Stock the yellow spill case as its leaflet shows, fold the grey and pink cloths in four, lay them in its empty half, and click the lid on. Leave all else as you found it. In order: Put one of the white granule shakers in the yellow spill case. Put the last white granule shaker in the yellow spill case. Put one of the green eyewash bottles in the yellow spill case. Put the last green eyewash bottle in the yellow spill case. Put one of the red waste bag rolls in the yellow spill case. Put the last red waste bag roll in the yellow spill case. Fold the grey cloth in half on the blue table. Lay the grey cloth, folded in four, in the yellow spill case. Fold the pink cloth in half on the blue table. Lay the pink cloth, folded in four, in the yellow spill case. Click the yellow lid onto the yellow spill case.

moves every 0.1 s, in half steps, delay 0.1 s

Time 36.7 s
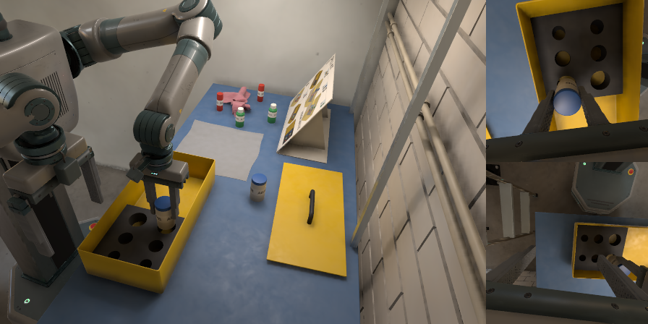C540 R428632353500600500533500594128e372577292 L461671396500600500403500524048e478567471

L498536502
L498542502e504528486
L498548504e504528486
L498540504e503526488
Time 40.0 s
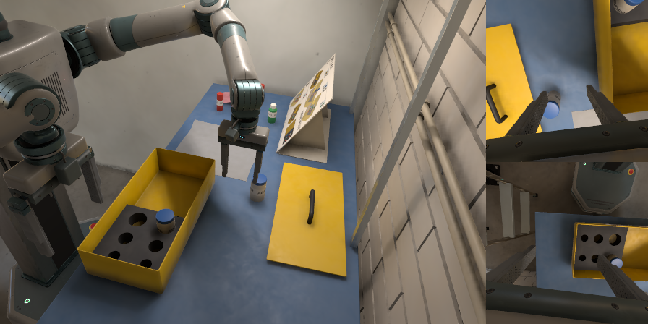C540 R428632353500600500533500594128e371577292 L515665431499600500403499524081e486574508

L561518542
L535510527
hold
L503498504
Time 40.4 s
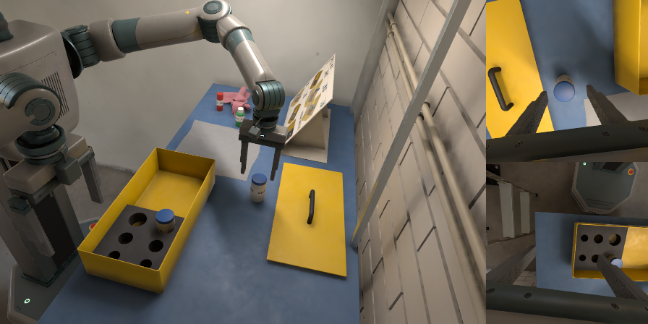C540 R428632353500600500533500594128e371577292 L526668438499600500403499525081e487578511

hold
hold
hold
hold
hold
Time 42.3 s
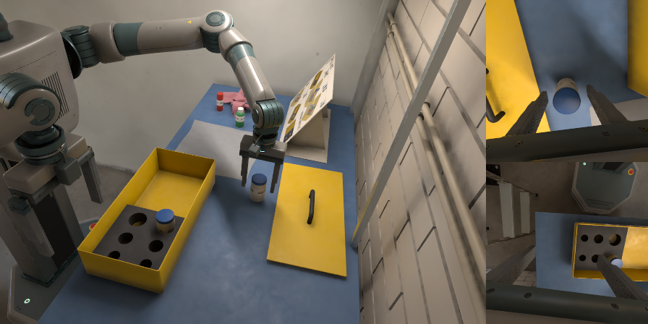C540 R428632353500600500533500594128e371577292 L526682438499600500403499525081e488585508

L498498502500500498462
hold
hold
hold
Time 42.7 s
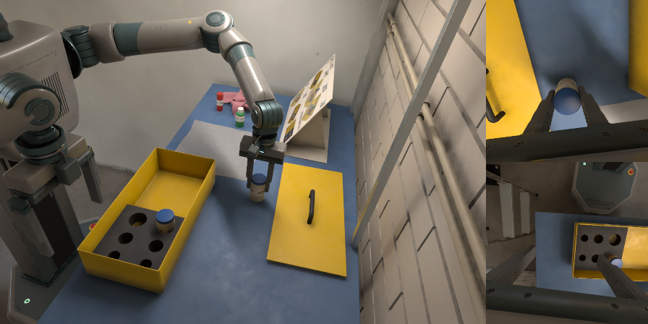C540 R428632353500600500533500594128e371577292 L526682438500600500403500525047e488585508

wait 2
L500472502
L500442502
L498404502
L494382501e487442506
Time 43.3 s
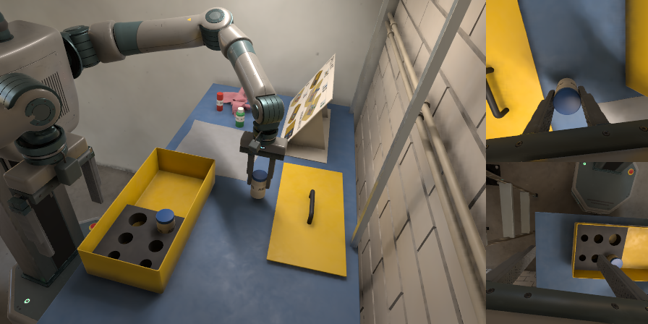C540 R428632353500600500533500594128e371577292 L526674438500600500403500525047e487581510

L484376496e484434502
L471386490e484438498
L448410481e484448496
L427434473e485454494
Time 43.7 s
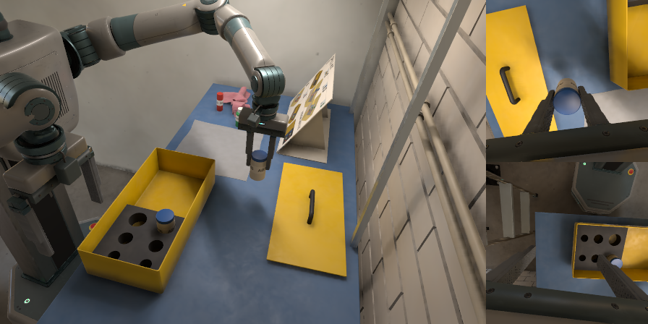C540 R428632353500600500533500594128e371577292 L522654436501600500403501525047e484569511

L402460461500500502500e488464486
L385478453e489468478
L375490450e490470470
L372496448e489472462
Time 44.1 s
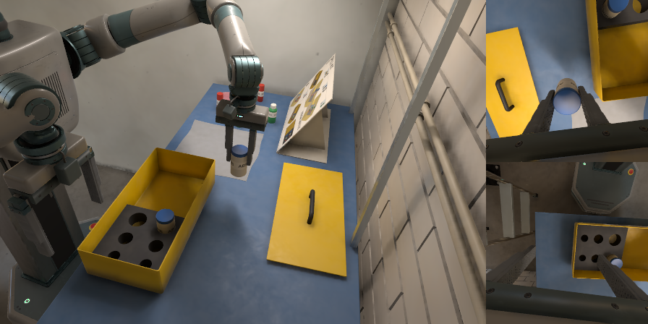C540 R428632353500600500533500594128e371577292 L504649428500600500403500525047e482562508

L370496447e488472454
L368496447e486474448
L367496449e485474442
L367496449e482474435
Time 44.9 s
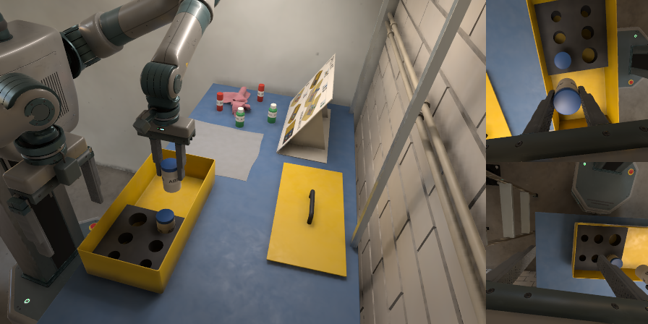C540 R428632353500600500533500594128e371577292 L459649408500600500403500525047e475551486

L389512456e470486418
L410532464
L440560480
L467582490
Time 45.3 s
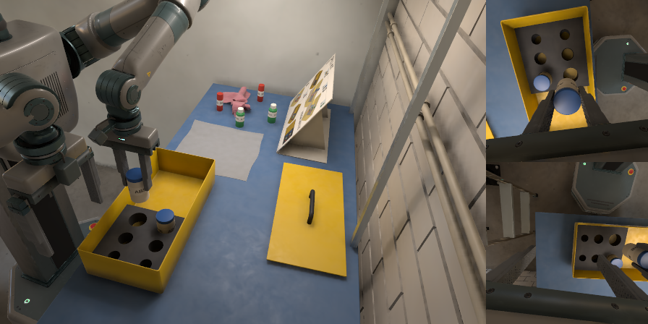C540 R428632353500600500533500594128e372577292 L442654401500600500403500525047e470550473

L488586499
L496574501e510542471
L498546504
hold
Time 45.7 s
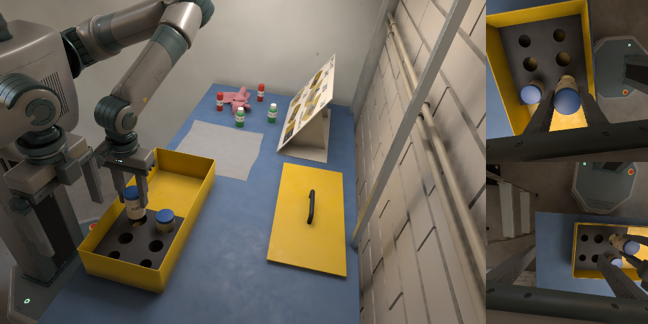C540 R429632353500600500533500594128e372577292 L441667401499600500403499525047e472557467

hold
L500498502
hold
hold
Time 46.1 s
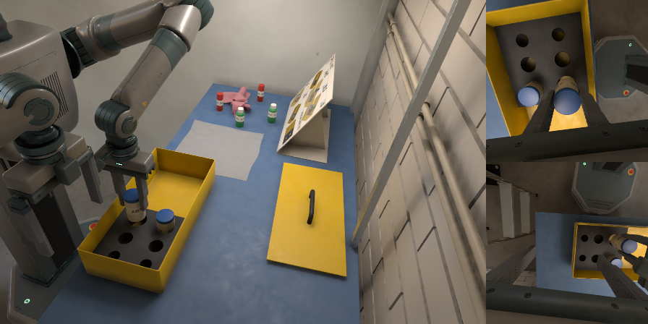C540 R428632353500600500533500594128e372577292 L441668401500600500403500525047e472557467

hold
L498510502
L500522502
L500538502
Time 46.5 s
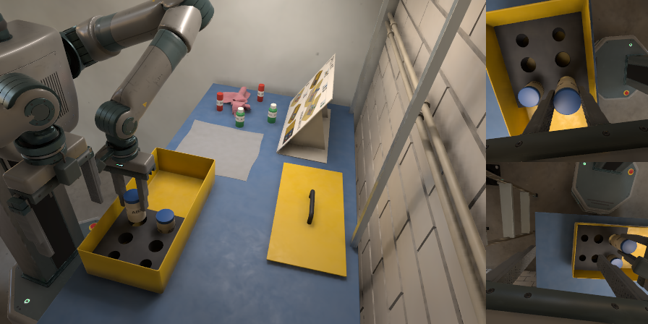C540 R428632353500600500533500594128e372577292 L441669401500600500403500525047e472559467

L500546502
L498554502
L498552504
L498536504
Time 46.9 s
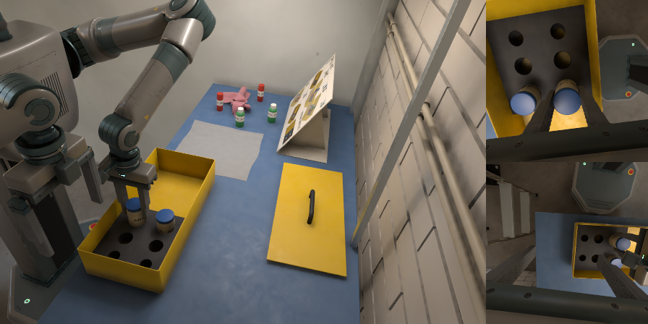C540 R428632353500600500533500594128e372577292 L441679401500600500403500525047e474565464

hold
hold
hold
hold
hold
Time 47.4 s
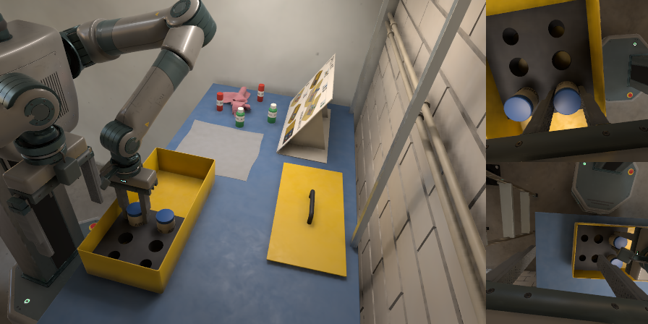C540 R428632353500600500533500594128e372577292 L441681401500600500403500525047e474566463

hold
L500500504
hold
hold
L500500504500500500513
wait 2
L500498502
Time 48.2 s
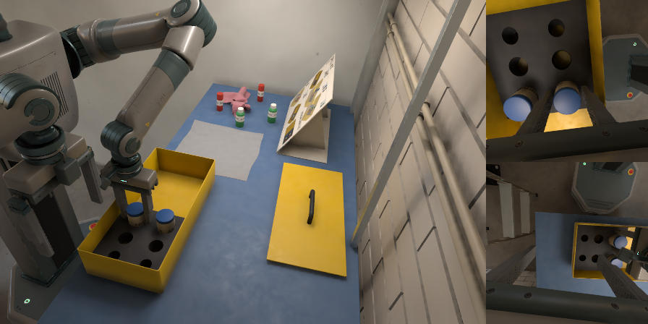C540 R428632353500600500533500594128e372577292 L441681401500600500403500525060e474566463

L500484502e494488499
L498462502
L498430502
L500400502
L508392515500498500508
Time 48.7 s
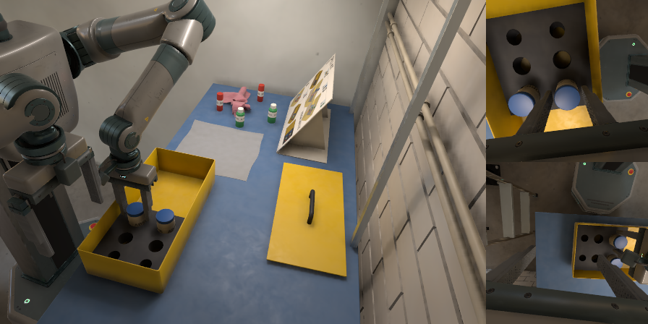C540 R428632353500600500533500594128e372577292 L441674401500600500403500525060e473560466

L522408537500494500500e498446564
L540438564500490500500
L557468588500486500500
L570488604500482500500
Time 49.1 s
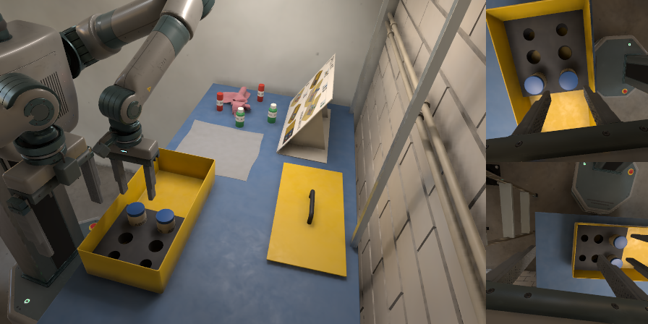C540 R428632353500600500533500594128e372577292 L445659407500600500402500521068e474552481

L575498612500482500500e525500624
L577500612500482500500e517502623
L575498612502482500500
L575498612502480500500
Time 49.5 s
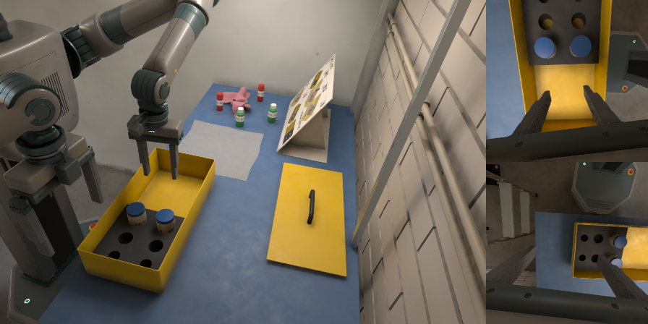C540 R429632353500600500533500594128e371577292 L458658426500600499401500511068e477552503

L576498614502480498500e502514625
L576500614500482498500e494516624
L574500614500482498500e489518620
L575500612500482500500e488536624
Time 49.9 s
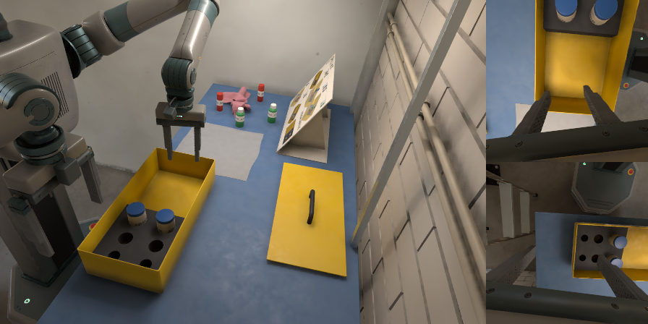C540 R428632353500600500533500594128e371577292 L472658446500600499400500499068e476554526

L575498612502482500500e488552624
L577500612502482500500
L577500612502482498500e480558610
L577498612502482498500e475558604
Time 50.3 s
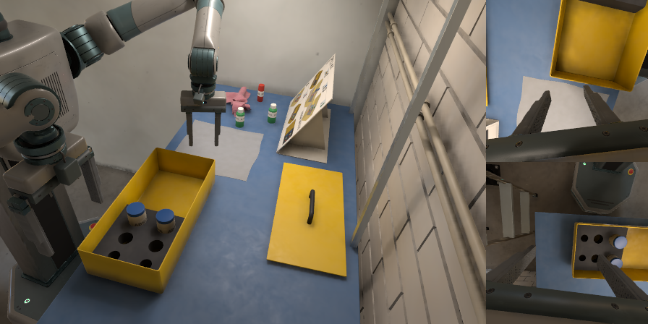C540 R428632353500600500533500594128e371577292 L485658466499600499401499488068e473563548

L575498612500482498500e470552593
L575498612500480500500e468540581
L575498610500480498500e467534570
L575498610502482498500e472548565
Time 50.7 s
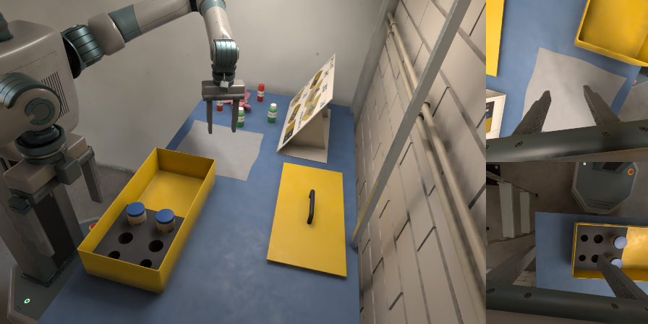C540 R428631353500600500533500594128e371577292 L498658485499600499403499477068e467571564

L575500610502482498500
L575500612502482500500
L575502612502482500500
L575504610500482498500e482520528
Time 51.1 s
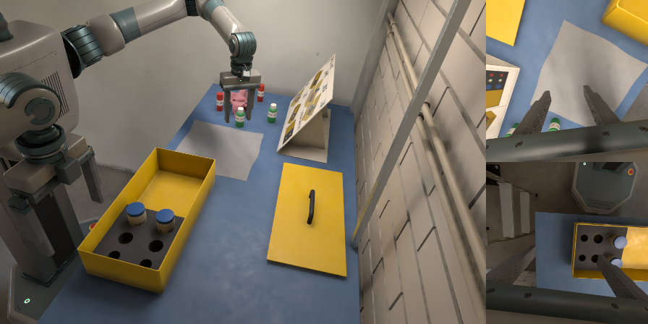C540 R428632353500600500533500594128e371577292 L512659505499600499406499466068e462579574

L575508608500482498500e485516522
L575512608500480498500e492518515
L573518608502480498500e499518506
L573522608502482498500e504518500
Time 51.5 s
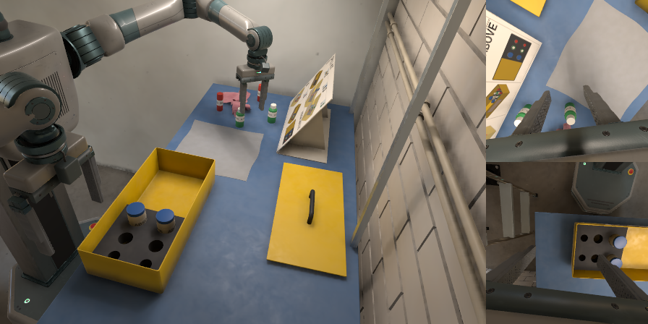C540 R428631354500600500533500594128e371577292 L525660524499600499410499456068e459582578

L573524608502482498500e511518493
L573524606502482498500e516518486
L573526606502482498500e521518478
L567522595502484498500e526520473
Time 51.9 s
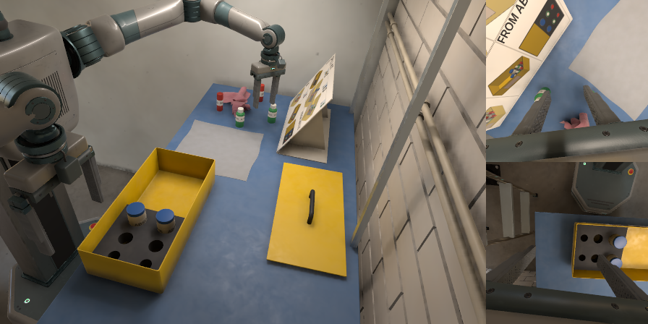C540 R428632354500600500533500594128e371577292 L538665543499600499416499446068e461586576

L555518575502486496500e526514473
L536510549
L517504524
L505498509500498498500
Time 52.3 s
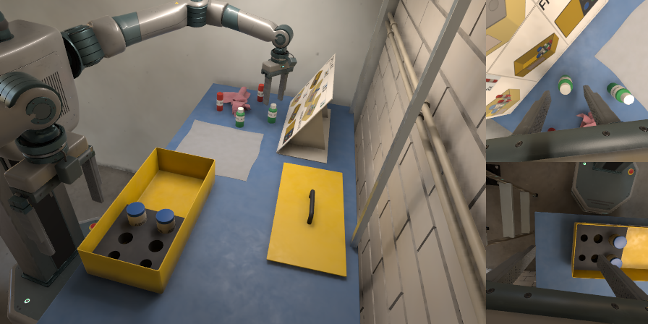C540 R429631354500600500533500594128e371577292 L547669556500600500420499440068e464588573

hold
hold
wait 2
L498496498
L499496494
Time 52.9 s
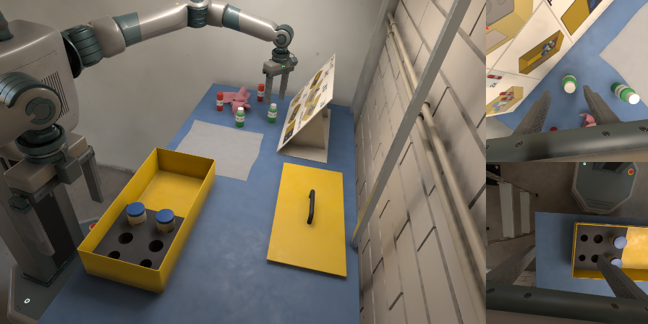C540 R429632354500600500533500594128e371577292 L547669557500600500420500439068e464588573

hold
hold
hold
L495512491
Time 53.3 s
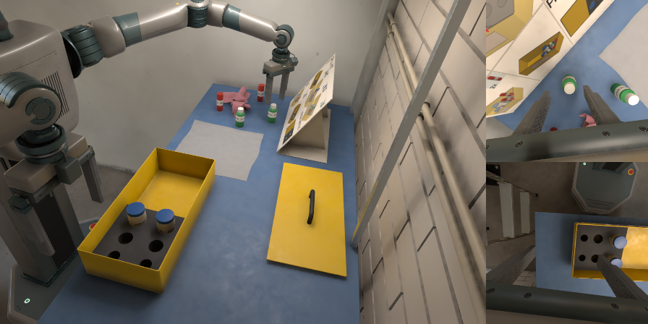C540 R429632354500600500533500594128e371577292 L547669556500600500420500439068e464588573

L494530485
L494554485
L495564491
L498554498
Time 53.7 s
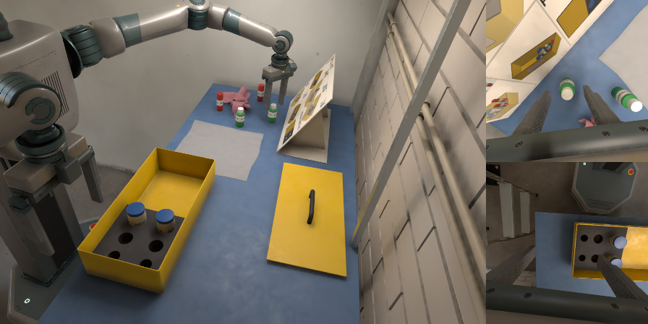C540 R428632354500600500533500594128e371577292 L547676554500600500420500439068e465591573

L498536500
L498516500
hold
hold
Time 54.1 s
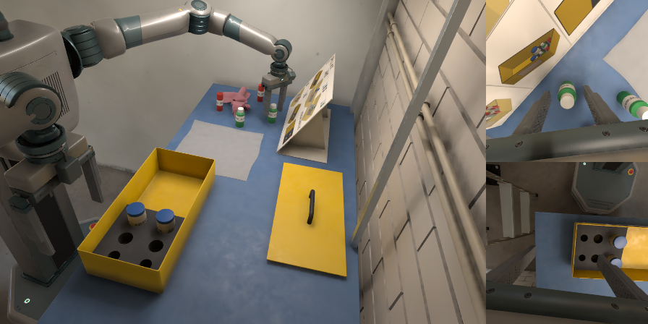C540 R429631354500600500533500594128e371577292 L547681554500600500420500439068e466593572

L496498500500500500462
hold
hold
hold
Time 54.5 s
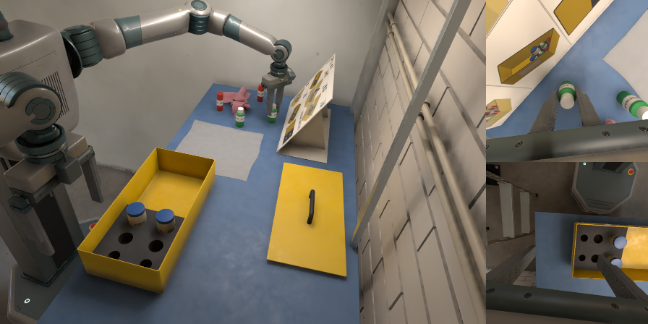C540 R429632354500600500533500594128e371577292 L547682554500600500420500439034e466593572

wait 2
R500494498500514500500 L498472500
R503490494500530500500 L498446500e500476496
R505486493500542500500 L498408498e496460498
R505486491500546500500 L497384496e494454497
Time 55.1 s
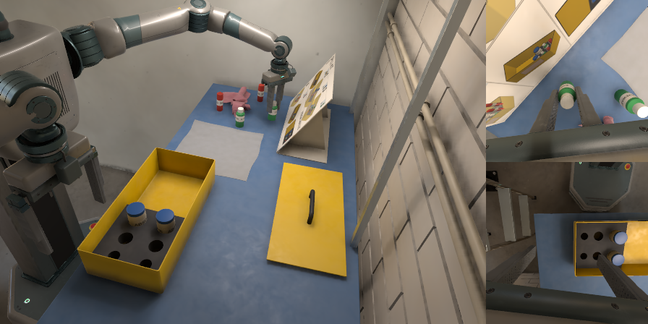C540 R429630353500600500546500589128e371577292 L547674554500600500420500439034e465590573

R507486491500546500500 L490378487500502500500e492454499
R507486491500546500500 L483388474500504500500e494456497
R507486491500548498500 L473410456502508500500
R507486491500548498500 L466430437502510500500
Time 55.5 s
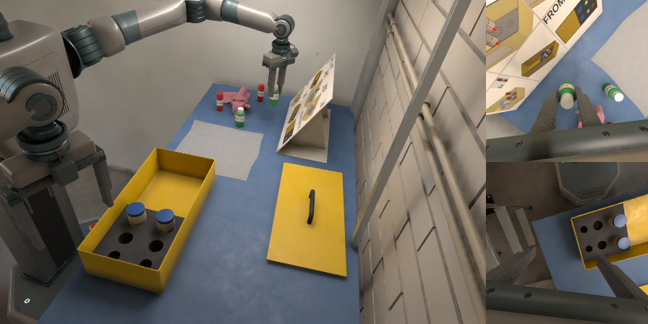C540 R431628352500600500569500572128e371575293 L545655550501600500419500441034e462582574

R507486491500548500500 L454454416500512502500
R507486491500546500500 L444472398500514502500
R507486491500546500500 L440488388498516502500e501484492
R505486491500548500500e500484504 L436494381498518500500e506482487
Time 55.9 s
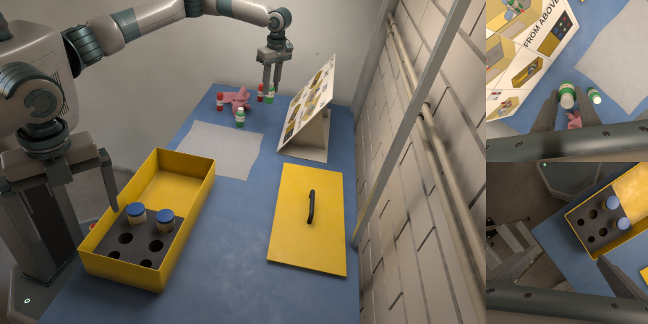C540 R433626350500600500587500550128e371573293 L537649534500600501415501448034e461579574

R505486491500548500500 L435496379498518500500e511478479
R505484493500548500500 L433496377500518500500
R507486493500546500500 L433496379500518502500
R507486493498546498500 L433498377498518502500
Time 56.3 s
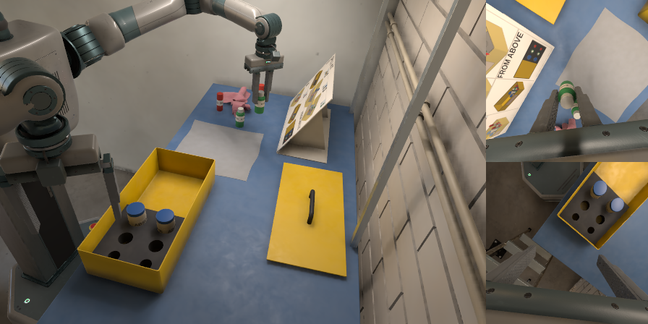C540 R434623349499600500598500522128e371571294 L526649513501600501409501457034e463575570

R507486491498546498500 L435498377498518502500e528478451
R507484491500548500500 L433498379498518502500
R507484493500548500500 L433496379500518502500
R507486493500546500500 L435496379500518500500
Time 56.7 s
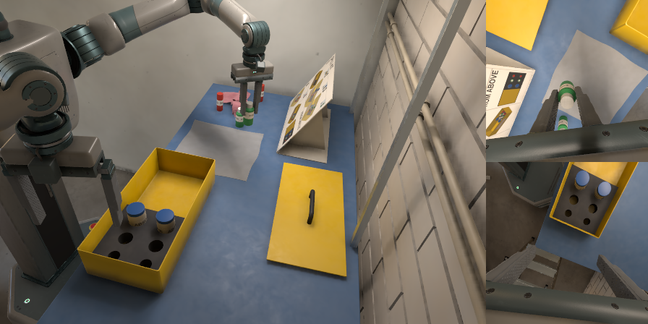C540 R436621347500600500600500493128e371569294 L515649491500600500405500468034e468571562

R507486493500546500500e501484506 L435496379500518500500e536476424
R507486491500546500500 L435498379498518500500e535476418
R507484493500548498500 L433496379498518502500e533474411
R507484493498548498500 L432498381498518502500e532478407
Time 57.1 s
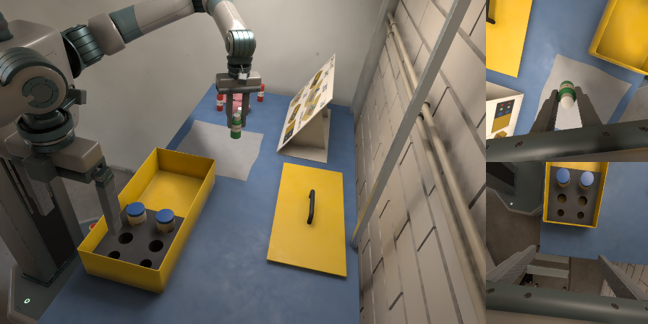C540 R437619346500600500594500466128e371566295 L504649470500600501402500478034e474567548

R507484493500548500500 L434498381498518500500e529478401
R507486493500546500500 L436498381498518500500
R507486493500546500500 L435496379498518500500
R507486493498546500500 L434496381500518502500
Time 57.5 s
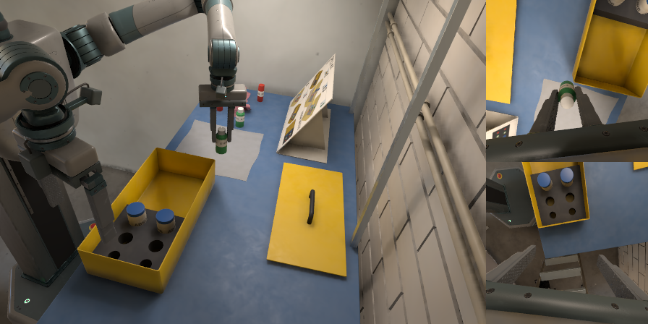C540 R439617344500600500580500440128e371564296 L493649449500600500401500489034e479563531

R507486495500546500500 L434496381500518500500e515488381
R506486497500540500500 L436498381500518500500e509488378
R502490496500528498500 L435496379498518500500e503490377
L434496381498518500500e499496377
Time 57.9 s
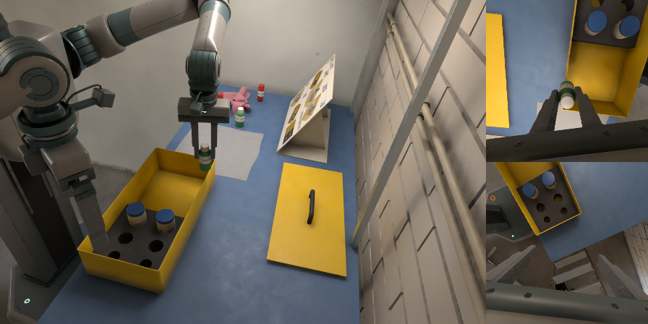C540 R440615343500600500563500422128e371562297 L482649427500600501400500500034e481560509

L434498381498518500500e495500378
L434498381498518500500e489504378
R500498504 L436498381498518500500e483506377
L436496381498518500500e477508378
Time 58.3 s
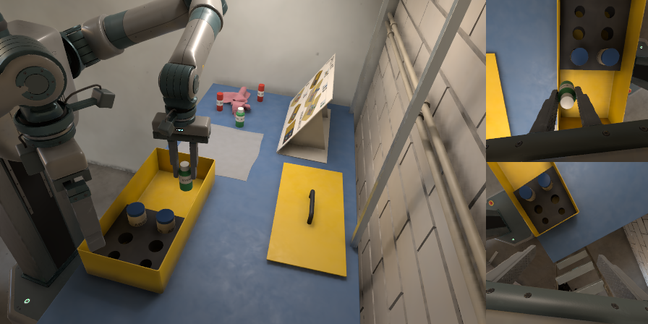C540 R440615343500600500562500421128e370562296 L471648406500600501401500511034e479560488

L436496383498518500500e473514378
L436500387498518500500e468516383
L444516402498516500500e471524396
L455534422498512500500e477532414
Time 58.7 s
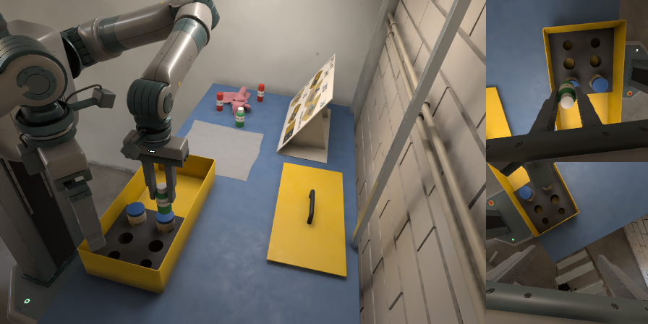C540 R440615343500600500562500421128e371562297 L461649385500600501402500522034e474562467

L474560452e489544440
L487580478e501554460
L495584493e507554475
L498572500e508546485
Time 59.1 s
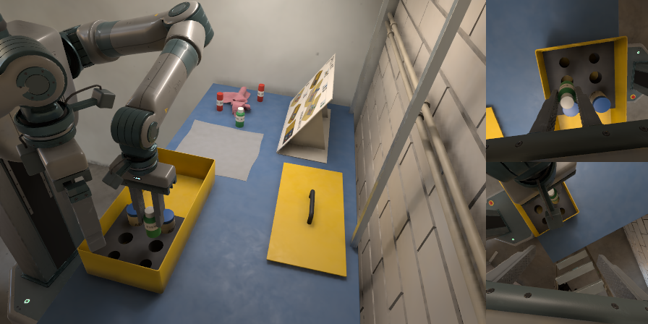C540 R440615343500600500562500421128e371562297 L457662379500600500403500524034e473570459

L498544502500502500500e505530491
L498520504
hold
hold
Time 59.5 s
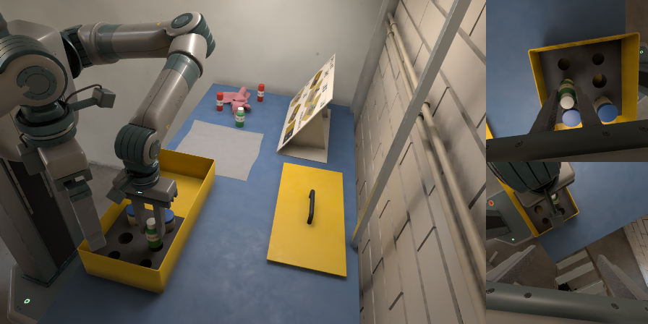C540 R440615343501600500562500421128e371562297 L457668379500600500403500525034e474573458

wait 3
R498496504 L500498504
R497494506 L499498506
hold
hold
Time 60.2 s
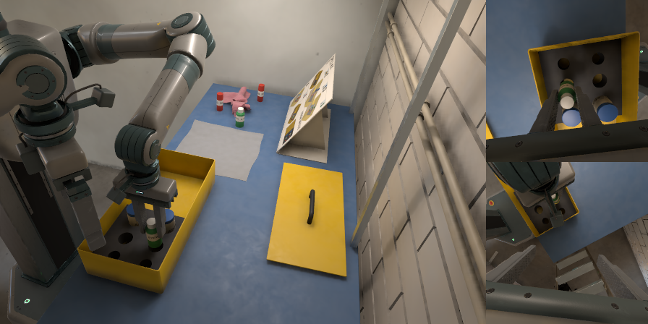C540 R440614343501600500562500421128e371562297 L457668379500600500403500525034e474573458

hold
hold
L500508504
L500522504
L500538504
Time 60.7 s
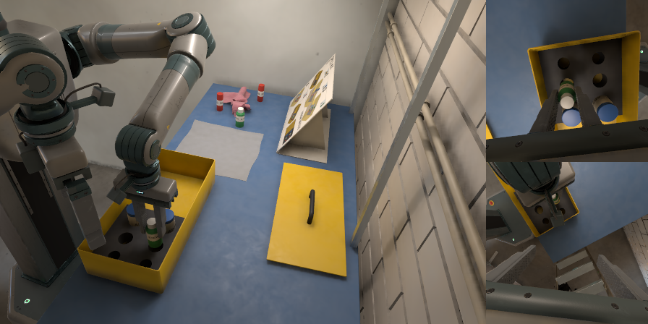C540 R440614343501600500562500421128e371562297 L457669379500600500403500525034e474574458

L498548502
L498552502
L498552502e501534488
L500536502e501524492
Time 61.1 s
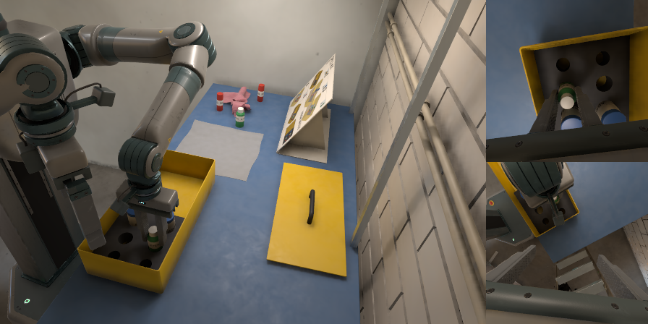C540 R440614343500600500562500421128e371562297 L457678379500600501403500525034e475580456

L500516504e500512496
Le500502500
hold
hold
